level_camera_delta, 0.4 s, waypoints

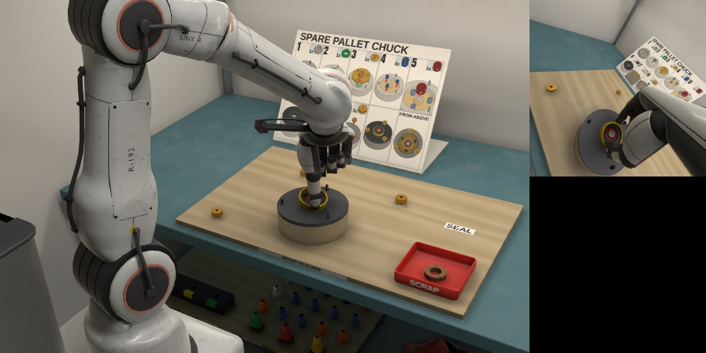R 63 680 1149, 0 100 -1, 5 1 100, 26, tips 21 34 176, 21 101 178, 9 61 102, -14 57 91, -30 56 82. Base. Camera 776, -3 49 87, 100 6 0

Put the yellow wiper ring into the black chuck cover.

R500500500500500500517t500488500i500509500m499501503r500500503l500499503
